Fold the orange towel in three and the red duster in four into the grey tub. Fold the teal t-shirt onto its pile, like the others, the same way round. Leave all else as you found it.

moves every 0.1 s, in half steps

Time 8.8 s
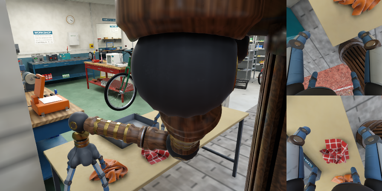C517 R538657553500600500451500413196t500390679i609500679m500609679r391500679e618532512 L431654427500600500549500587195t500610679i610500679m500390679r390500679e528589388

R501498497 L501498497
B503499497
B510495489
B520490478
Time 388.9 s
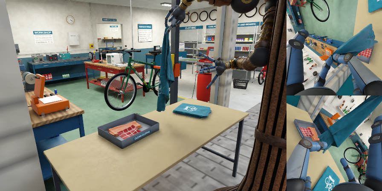C517 R616574637408526530531499595070t500455679i644500659m500544679r354500657e660534517 L550485662449571550584554508001t500507678i615500677m504487679r385500677e522436545

hold
hold
hold
hold
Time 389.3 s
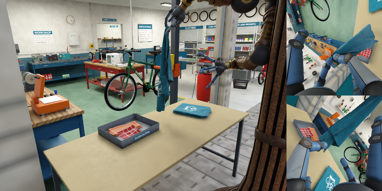C517 R616574637408526531532500595070t500455679i644500659m500544679r354500657e659533516 L550486663449571549584554509000t500507678i615500677m504487679r385500677e523436546

hold
hold
hold
hold
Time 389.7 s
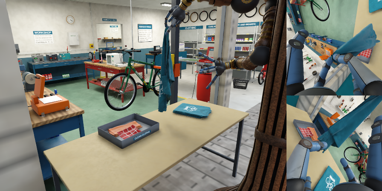C517 R616574637408526531532500595070t500455679i644500659m500544679r354500657e659533516 L550486663449571549584554509001t500507678i615500677m504487679r385500677e522436546

hold
hold
hold
hold
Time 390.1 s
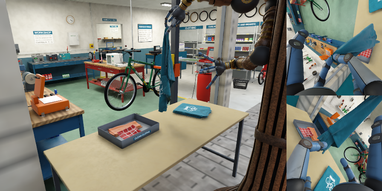C517 R615574637408526531532500595070t500455679i644500659m500544679r354500657e659533516 L550486663449571549584554509000t500507678i615500677m504487679r385500677e522436546

hold
hold
R505500502 L507496501
hold
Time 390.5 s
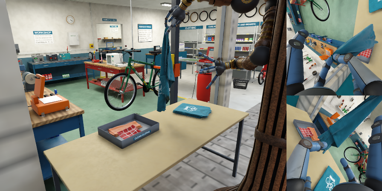C517 R616574637408526531532499595070t500455679i644500659m500544679r354500657e659533516 L550485663449571549584554509000t500507678i615500677m504487679r385500677e523436546

R505500502 L507496501
hold
hold
hold
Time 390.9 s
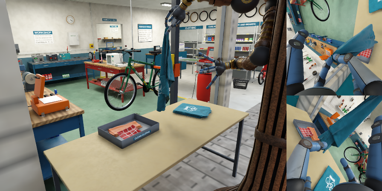C517 R616574637408526531532500595070t500455679i644500659m500544679r354500657e659533516 L550485663449571549584554509000t500507678i615500677m504487679r385500677e523436546

hold
hold
hold
hold
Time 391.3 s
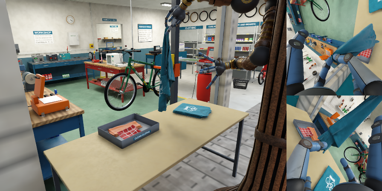C517 R616574637408526531532500595070t500455679i644500659m500544679r354500657e659533516 L550485663449571549584554509000t500507678i615500677m504487679r385500677e523436546

hold
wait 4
R504498500
R504498503503500501500
R504496505506498499500
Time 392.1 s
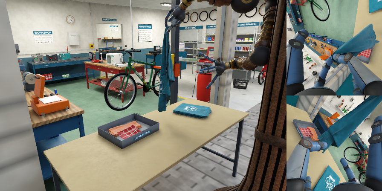C517 R616574638408525531532499595070t500455679i644500659m500544679r354500657e660534516 L550485663449571549584554509000t500507678i615500677m504487679r385500677e523436546

R503494505508498498500
R503494505509498500500e497506508
R502492508512498501500
R503492510515498499500
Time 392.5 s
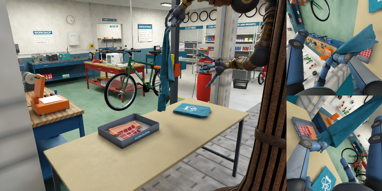C517 R615573639408524531530492595070t500455679i644500659m500544679r354500657e660535517 L550485663449571549584554509000t500507678i615500677m504487679r385500677e523436546

R503490510515496499500e504512509
R501488511517496498500e502512513
R502488513520496499500e503514512
R502488513521496498500e506516513
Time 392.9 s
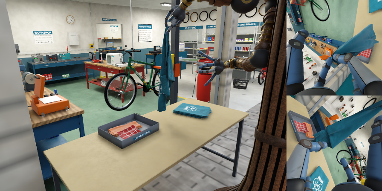C517 R615570642407521531527478594070t500455679i644500659m500544679r354500657e662537519 L550485663449571549584554509001t500507678i615500677m504487679r385500677e523436546

R501486515523496497500e509516513
R499482516524496499500e510518515
R499482516527494500500e510520515
R502482517530494498500e511520517
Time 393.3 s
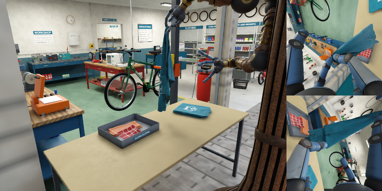C517 R614567645406516531523460589070t500455679i644500659m500544679r354500657e664541521 L550485663449571549584554509001t500507678i615500677m504487679r385500677e523436546

R503480519530496498500e513522518
R501478520530496498500e513524518
R499476521535494498500e515526522
R499474521538494499500
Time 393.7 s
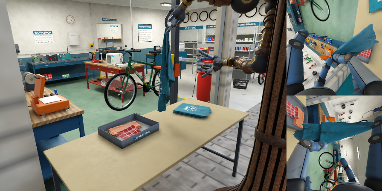C517 R613562650405510531518439577070t500455679i644500659m500544679r354500657e667546525 L550485663449571549584554509000t500507678i615500677m504487679r385500677e523436546

R502474521538496501500
R503472523538496501500
R504470522537494502500
R506472522535496503500e532536533
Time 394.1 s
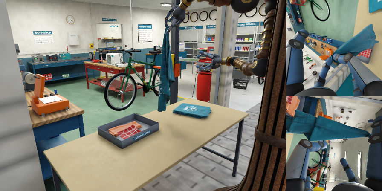C517 R613556655404501528515419556070t500455679i644500659m500544679r354500657e673553531 L550485663449571549584554509000t500507678i615500677m504487679r385500677e523436546

R506474522529496506500e536534533
R508474521523496506500e538534537
R511474522519496506500e539534539
R512476521515496508500e543534541
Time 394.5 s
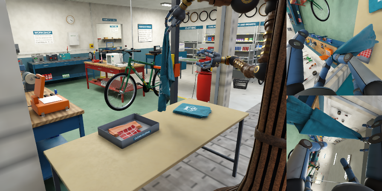C517 R613550660403493524517410540070t500455679i644500659m500544679r354500657e682560538 L550485663449571549584554509001t500507678i615500677m504487679r385500677e523436546

R511478522510494511500e546532544
R508480521505494511500e547532546
R505482520500492509500e550530547
R498488514497492508500e550528547
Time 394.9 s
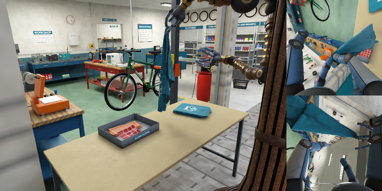C517 R614545664403485519521410537070t500455679i644500659m500544679r354500657e692567547 L550485663449571549584554509001t500507678i615500677m504487679r385500677e523436546

R488496508494492505500e545522542
R479504502491490504500e541518538
R471510494491492500500e536514532
R464520486492492497500e532510524
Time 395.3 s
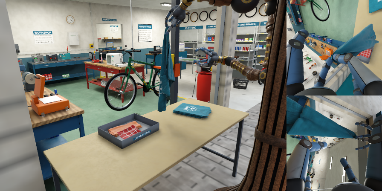C517 R609546665402483513521413544070t500455679i644500659m500544679r354500657e701571555 L550485663449571549584554509000t500507678i615500677m504487679r385500677e523436546

R459526480491492495500e528508522
R457530476490492494500e525508519
R457532472492492493500e524506517
R457534467492492493500e524506517
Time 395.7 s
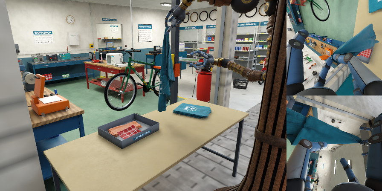C517 R599553660401488508514415551070t500455679i644500659m500544679r354500657e707572558 L550485663449571549584554509001t500507678i615500677m504487679r385500677e523436546

R456534466492494493500e524506517
R456536464493494490500e520506519
R456536461493492490500e520504522
R458536460494492492500e518504522
